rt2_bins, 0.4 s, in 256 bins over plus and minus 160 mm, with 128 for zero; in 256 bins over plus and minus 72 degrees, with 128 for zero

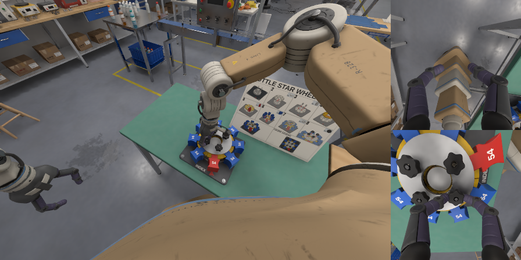R 360 -161 112, 0 0 -100, -58 81 0, 24, tips 0 -20 145, 0 21 146. L 289 347 152, 0 0 -100, 83 -56 0, 47, tips 0 32 146, 0 -32 146. Base. Head -17 54. Camera 87 -20 620, 55 -17 -82, -30 -95 0

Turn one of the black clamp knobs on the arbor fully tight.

0 129 129 128 128 128 205 235 128 128 128 128 128 128 128 128 128 128 128 128 159 128 128 128 128 128 128 128 128 128 128 128
